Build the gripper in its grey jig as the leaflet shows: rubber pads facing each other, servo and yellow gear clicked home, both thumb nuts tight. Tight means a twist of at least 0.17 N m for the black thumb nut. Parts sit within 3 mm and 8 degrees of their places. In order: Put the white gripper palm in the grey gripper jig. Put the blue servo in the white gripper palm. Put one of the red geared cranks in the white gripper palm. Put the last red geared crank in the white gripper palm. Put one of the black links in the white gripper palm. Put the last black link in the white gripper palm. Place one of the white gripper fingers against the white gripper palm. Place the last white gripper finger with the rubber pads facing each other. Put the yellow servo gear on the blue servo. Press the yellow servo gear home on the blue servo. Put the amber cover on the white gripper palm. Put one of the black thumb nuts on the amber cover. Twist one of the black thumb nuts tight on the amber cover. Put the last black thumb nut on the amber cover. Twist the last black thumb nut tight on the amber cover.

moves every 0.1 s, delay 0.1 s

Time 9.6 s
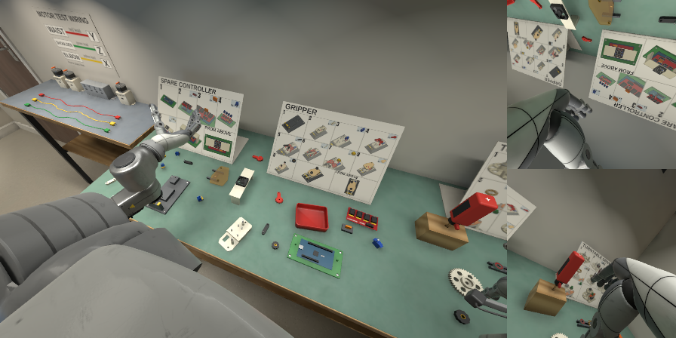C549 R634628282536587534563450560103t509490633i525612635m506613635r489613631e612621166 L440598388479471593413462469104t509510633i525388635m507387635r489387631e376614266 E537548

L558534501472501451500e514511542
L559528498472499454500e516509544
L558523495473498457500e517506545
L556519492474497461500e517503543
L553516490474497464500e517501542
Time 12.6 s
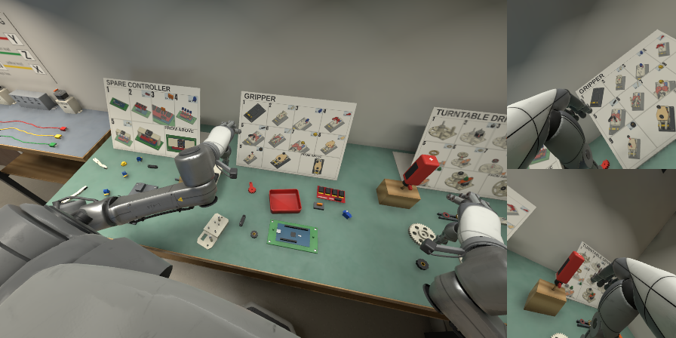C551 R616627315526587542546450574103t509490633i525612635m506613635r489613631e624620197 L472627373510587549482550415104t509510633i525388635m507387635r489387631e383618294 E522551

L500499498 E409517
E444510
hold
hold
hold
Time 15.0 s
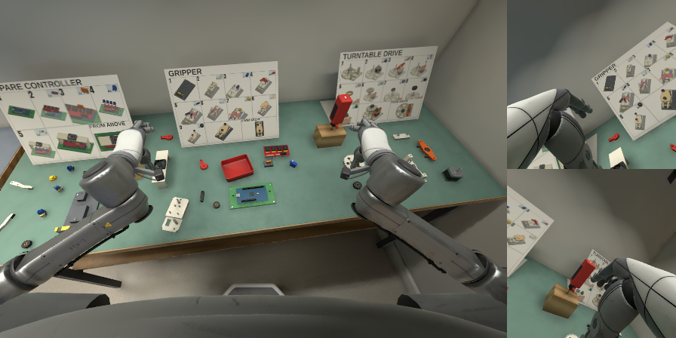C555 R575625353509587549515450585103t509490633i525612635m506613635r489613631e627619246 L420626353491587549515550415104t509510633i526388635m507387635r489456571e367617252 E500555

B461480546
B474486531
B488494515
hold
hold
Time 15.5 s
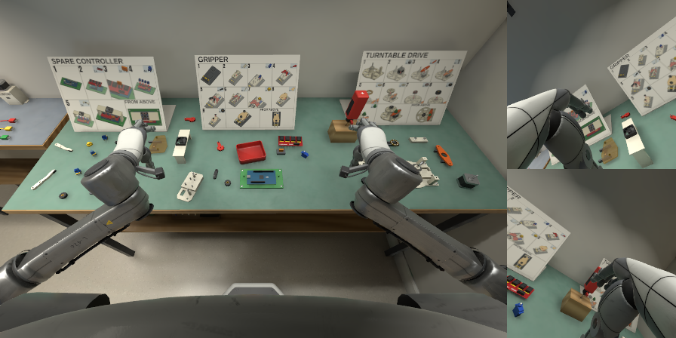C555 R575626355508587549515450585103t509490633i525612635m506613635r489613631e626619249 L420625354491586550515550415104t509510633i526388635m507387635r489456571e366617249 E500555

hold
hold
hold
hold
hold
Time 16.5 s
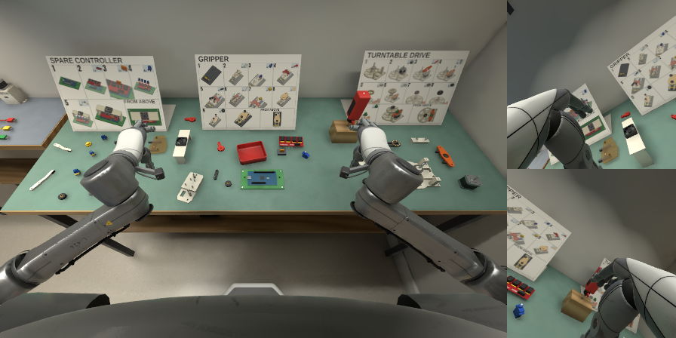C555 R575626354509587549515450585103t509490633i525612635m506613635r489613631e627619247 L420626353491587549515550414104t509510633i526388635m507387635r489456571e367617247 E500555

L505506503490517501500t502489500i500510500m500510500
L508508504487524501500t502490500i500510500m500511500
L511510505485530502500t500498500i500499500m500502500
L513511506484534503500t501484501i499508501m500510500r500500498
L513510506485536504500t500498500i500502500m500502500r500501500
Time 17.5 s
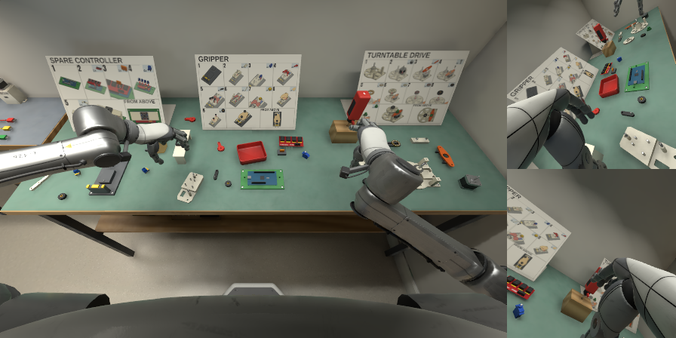C555 R575626354509587549515450585103t509490633i525612635m506613635r489613631e627619247 L433639358503600505417505444062t513485634i525405636m506408635r489456570e353567279 E500555

L517517504496538505500r500500501
L518517504497538504500
L517516503498537502500
L515515502498535500500
L513514502499531499500
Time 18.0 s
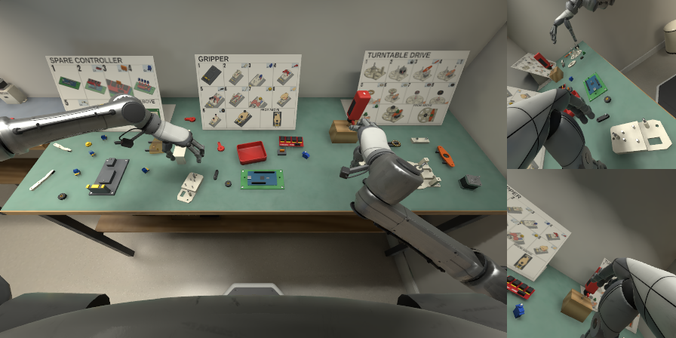C555 R575626354509587549515450585103t509490633i525612635m506613635r489613631e627619247 L441649360499600500400499507075t511494634i525404636m506403635r489456571e366571298 E500555

L511513502500525499500
L507513501500515500500
L503513500499506500500
L500508499
L499502498500500500500
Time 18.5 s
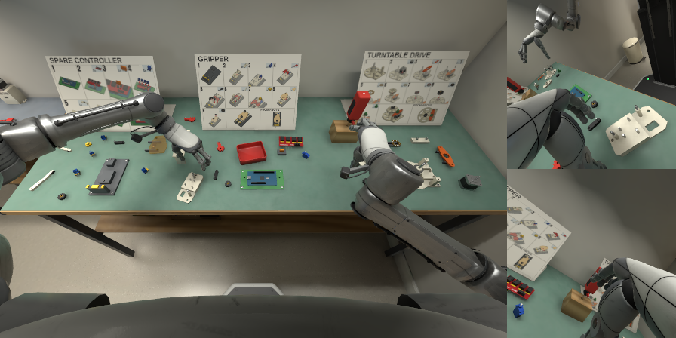C555 R575626353509587549515450585103t509490633i525612635m506613635r489613631e627619246 L444655361500600500405500531075t511495634i525404636m506403635r489456571e373577304 E500555

hold
hold
L499503492
L497507484
L495511476501501500500
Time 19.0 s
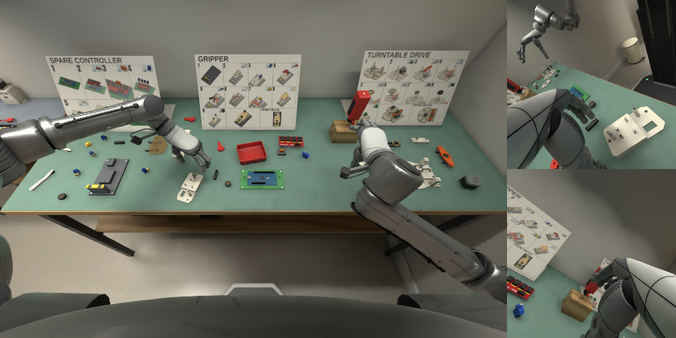C555 R575626353509587549515450585103t509490633i525612635m506613635r489613631e627619246 L443656359500600500405500531075t511495634i525404636m506403635r489456571e373578303 E500555

L494514472
L496516475500501500500
L497516482
L499516491
L499515496
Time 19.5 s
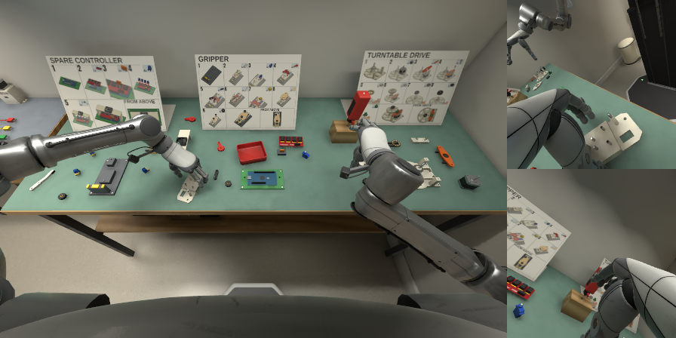C555 R575626354509587549515450585103t509490633i525612635m506613635r489613631e627619247 L441664348500600500405500533075t511495634i525404636m506403635r489456571e368580297 E500555

L500514498e505506503
L500511498
L500506499
hold
hold
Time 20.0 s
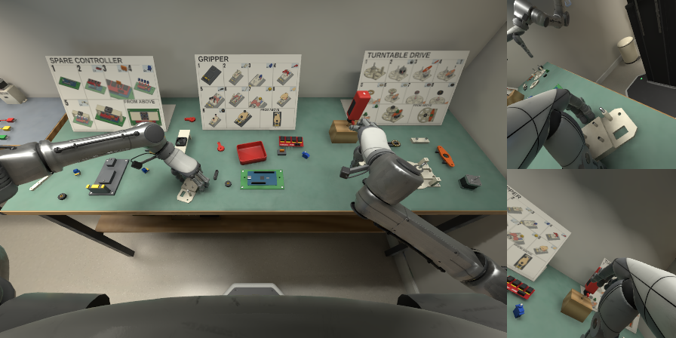C555 R575626354509587549515450585103t509490633i525612635m506613635r489613631e627619247 L441670348500600500406500533075t511495634i525404636m507403635r489456571e369583297 E500555

hold
L499501499500500501500t500499500i500501500m500502501
Lt501496500i500504500m500505500
hold
Lt501496500i500504500
Lt501496500i500504500m500505500
Lt501496500m500505500
Lt501496500i500505500
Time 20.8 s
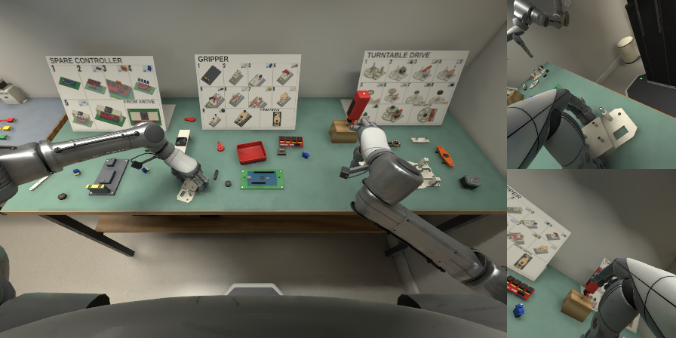C555 R575626354509587549515450585103t509490633i525612635m506613635r489613631e627619247 L441670348500600500406500533067t512490634i525408635m506407635r489456571e369583297 E500555

Lt501496500m500505500
Lt501496500i500505500m500505500
Lt501496500i500505500
Lt501496500m500505500
Lt500501500i500505500m500504500
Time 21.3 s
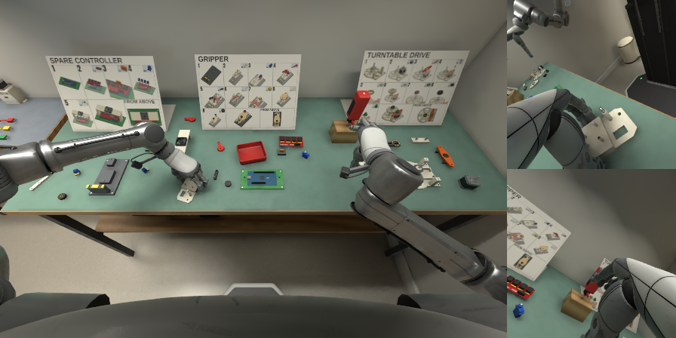C555 R575626354509587549515450585103t509490633i525612635m506613635r489613631e627619247 L441670348500600500406500533059t512487634i526410635m506413635r489456571e369583297 E500555

Lt500501500m500504500
Li500505500m500499500
L499500499i500505500
L499492500
L497484500501498500500i500505500
L489480500506488499500i500505500
L480481500511477498500i500505500
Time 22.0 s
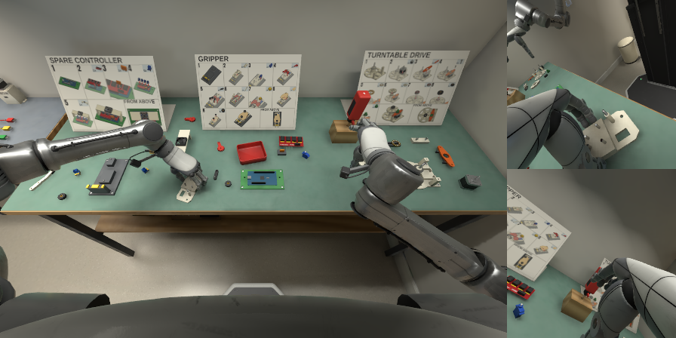C555 R575626354509587549515450585103t509490633i525612635m506613635r489613631e627619246 L441667348500600501405500532057t512488634i526416636m506414635r489456571e368581296 E500555

L473487499514469497500i500506500
L469492500515464496500i500506500
L469493501515463495500i500506500
L472492501514464493500i500506500e483526438
L473491501513464492500i500506500e493549429
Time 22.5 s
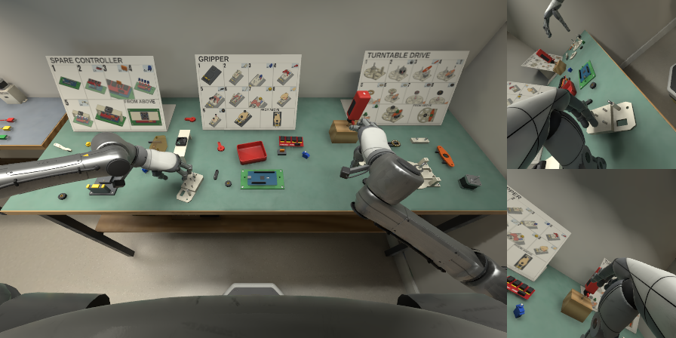C555 R575626354508587549515450585103t509490633i525612635m506613635r489613631e627619247 L426660350498597524404505472052t512488634i526426636m506414635r489456571e351579268 E500555

L470490502512462491500i500506500e507565426
L466489503510460491500i500506500e521572429
L465490503509460490500i500506500e534574437
L465491504508460490500i500506500e546572449
L465492505507459490500i500506500e555569462
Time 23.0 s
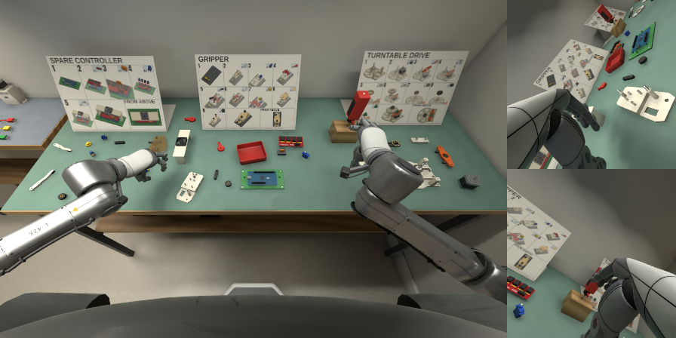C555 R575626354508587549515450585103t509490633i525612635m506613635r489613631e627619247 L412655353494593536439525425048t512488634i526434636m506414635r489456571e357605240 E500555

L465494504506459490500i500506500e561563477
L465496504505459490500i500506499e563556490
L466498504503459490500t500497500i500503499
L466499505502460489500t501487499i499504498m500505499r500500499
L467500505501460488500t501497500i500500501m500501500r500501500
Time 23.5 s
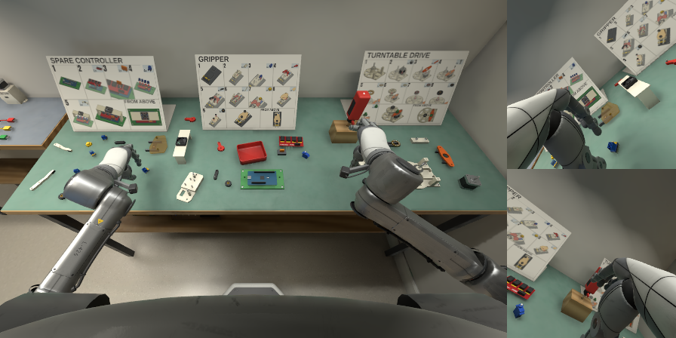C555 R575626354509587549515450585103t509490633i525612635m506613635r489613631e627619247 L393652356487592536510538408043t512487634i526443635m506414635r489456571e385634230 E500555

L467500505499461488500t501496500i500502500m500503500
L468500506497462489500t500497501i500501501m500504501r500500501e538513545
L468499506496462489500t501494501i500502500e530506551
L470498506494463490500t501494500m500504500e523499557
L471497505492464490500t501493500m500505500e517492561
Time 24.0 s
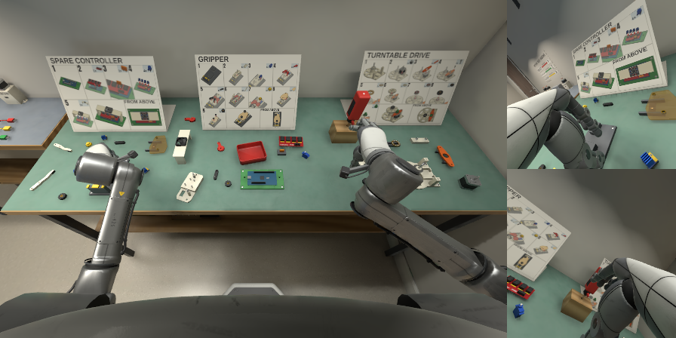C555 R575626354509587549515450585103t509490633i525612635m506613635r489613631e627619247 L374652359488596523577524441028t514477635i526445636m506420635r489457571e409643254 E500555

L471495506491465490500t501493500m500505500e511485563
L472496505490467490500t501494500m500505500e505479562
L477502504490471491500t501494500m500505500e502479551
L482510503492477493500t501494500m500505500
L489514501495487497500t501495500m500505500
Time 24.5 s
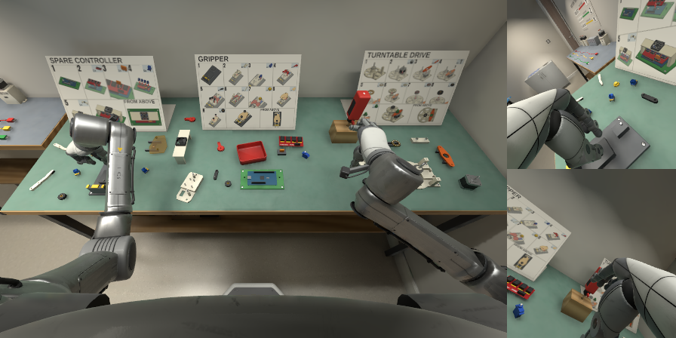C555 R575626354509587549515450585103t509490633i525612635m506613635r489613631e627619247 L361652361498600503600502491015t516468634i526445636m506427635r489456572e412635280 E500555

L496514499498495499500t501495500m500505500
L500509499t501495500m500505500
Lt501495500m500505500
Lt501495500m500505500
Lt501495500m500505500
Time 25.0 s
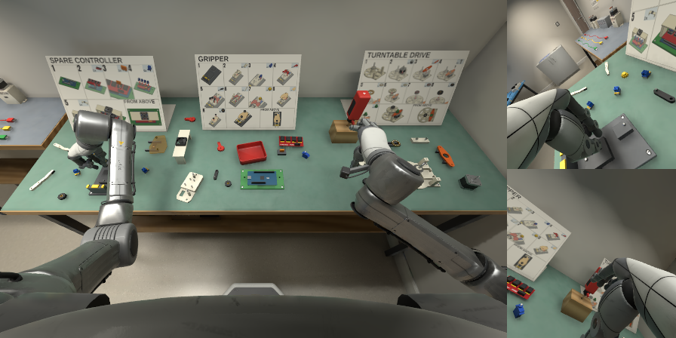C555 R575626354509587549515450585103t509490633i525612635m506613635r489613631e627619247 L359657361500600500600500499004t517460634i526445636m506435635r489456572e412634281 E500555

Lt501495500m500505500
Lm500505500
L500500498m500505500
L501504497
L502509496t501488496i498506498m500504498r500500498
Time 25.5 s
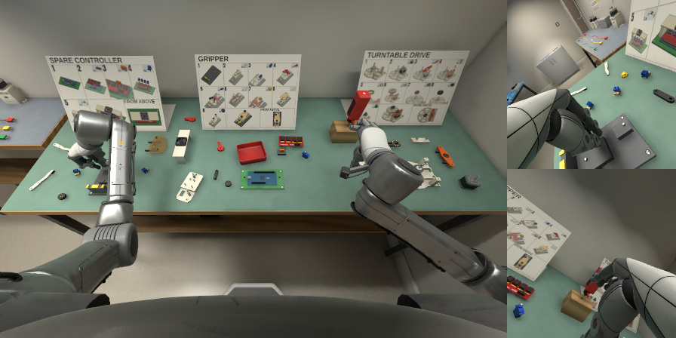C555 R575626354509587549515450585103t509490633i525612635m506613635r489613631e627619247 L359657361500600500600500499000t517456635i526444636m506442636r489456572e412634281 E500555

L502510496t502480492i497510496m500507495r500500497
L501509497t503475489i497512494m499509494r500500497
L500508498t503476489i496514494r500500497
L500506499t502477489r500500497
Lt502479490i495514494r500500497
